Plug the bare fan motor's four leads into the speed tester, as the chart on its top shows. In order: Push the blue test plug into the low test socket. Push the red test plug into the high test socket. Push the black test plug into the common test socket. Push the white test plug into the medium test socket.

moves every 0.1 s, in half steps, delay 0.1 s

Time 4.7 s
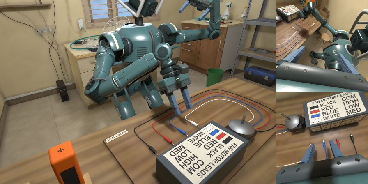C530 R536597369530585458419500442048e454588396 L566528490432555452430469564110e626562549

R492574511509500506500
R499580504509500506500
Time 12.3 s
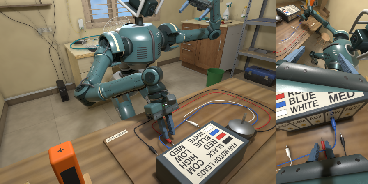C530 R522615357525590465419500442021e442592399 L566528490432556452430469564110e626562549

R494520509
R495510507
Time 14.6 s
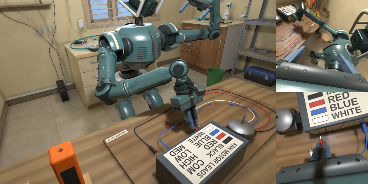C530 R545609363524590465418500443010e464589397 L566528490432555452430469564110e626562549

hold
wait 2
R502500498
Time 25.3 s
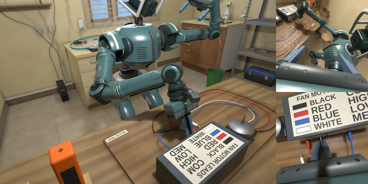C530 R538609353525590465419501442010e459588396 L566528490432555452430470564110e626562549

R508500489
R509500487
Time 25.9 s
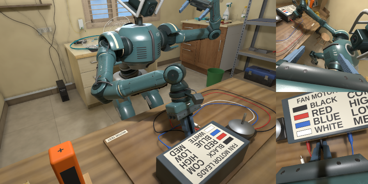C530 R539609352524591467419500442010e462587396 L566528491432555452430470564110e626562549

hold
hold
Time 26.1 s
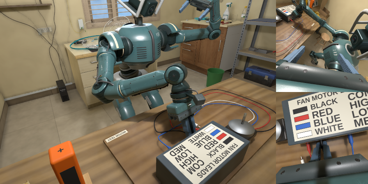C530 R540609351524591467419500442010e462587396 L566528491432555452430470564110e626562549

hold
R503500494
R498500500
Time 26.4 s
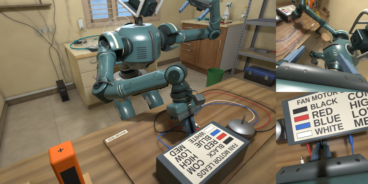C530 R540609351524591467419500442010e462587396 L566528491432555452430470564110e626562549

R498500502
hold
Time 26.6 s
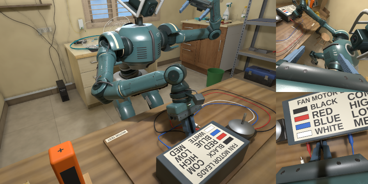C530 R540609351525590465419500442010e461588396 L566528490432555452430469564110e626562549

R498498502
hold
hold
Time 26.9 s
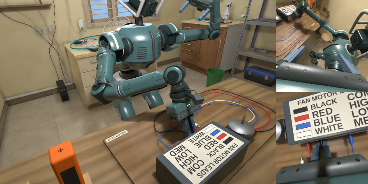C530 R540609351526590465419501442010e461588396 L566528490432555452430469564110e626562549

R498498502500500500516
R500498500
hold
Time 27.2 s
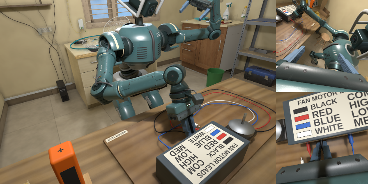C530 R540609351526590465419501442015e460588396 L566528490432555452430469564110e626562549

R500496502
R495476515e504498499
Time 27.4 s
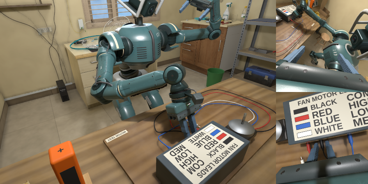C530 R540608351526590465419501442026e460587396 L566528490432555452430469564110e626562549

R493454535
R507464569
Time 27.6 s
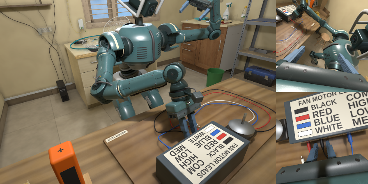C530 R539605354526590465419501442026e460587396 L566528490432555452430469564110e626562549

R523486592
R531502602e520506504
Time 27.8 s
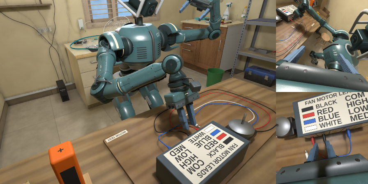C530 R540602363526590465419501442026e462588396 L566528490432555452430469564110e626562549

R532510598e518498501
R524512574e513490498
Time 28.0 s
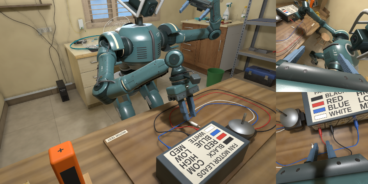C530 R544602374526590465419500442026e464588396 L566528490432555452430469564110e626561549

R514510545500500502500e507484495
R508506524e503490496
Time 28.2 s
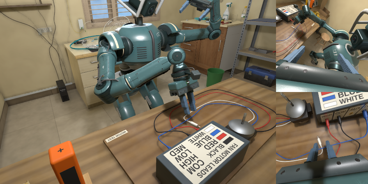C530 R546604381525590464419500442026e465586396 L566528490432555452430469564110e626562549

R504504511
hold
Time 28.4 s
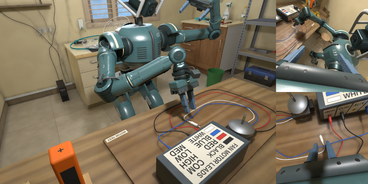C530 R547604383525590464419499442026e465586396 L566528490432555452430469564110e626562549

hold
R500500500
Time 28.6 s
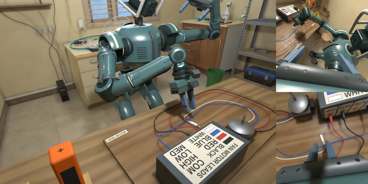C530 R547604383525590464419500442026e465586396 L566528490432555452430469564110e626562549

hold
R502502498500498500495
R511512486500494498500
R518522471500488498500
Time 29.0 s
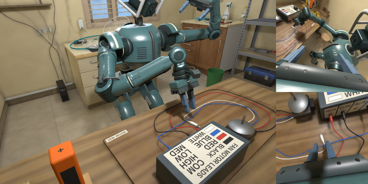C530 R548605383526590465419500441021e465586396 L566528490432555452430469564110e626562549

R516536472500484500500
R511546484498484500500
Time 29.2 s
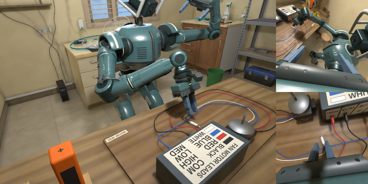C530 R550608379528590466423500437021e464587396 L566528490432555452430469564110e626562549

R505544495498488500500
R500532500500494498500
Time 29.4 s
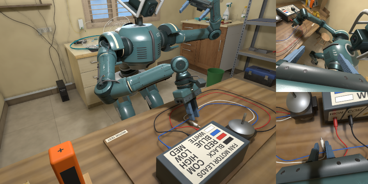C530 R551613378530590467426500432021e463589397 L566528490432555452430469564110e626562549

R498522502
R497512504
